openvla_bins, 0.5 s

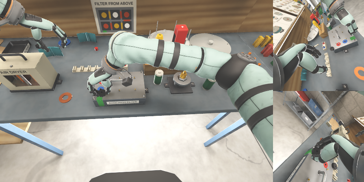R -125 5 488, 0 59 81, -100 6 -4, 20, tips 13 23 104, 20 56 105, 5 56 105. L -287 -156 474, -1 59 81, -87 39 -30, 40, tips 13 -13 105, 20 -66 105, 5 -66 105. Base. Head -3 46. Camera 1347, 1 -59 -81

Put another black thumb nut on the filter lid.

99 136 137 128 126 125 17 128 128 128 128 128 128 128 128 128 128 128 128 128 128 128 129 128 128 128 128 128 128 128 128 128 128 128 128 128 128
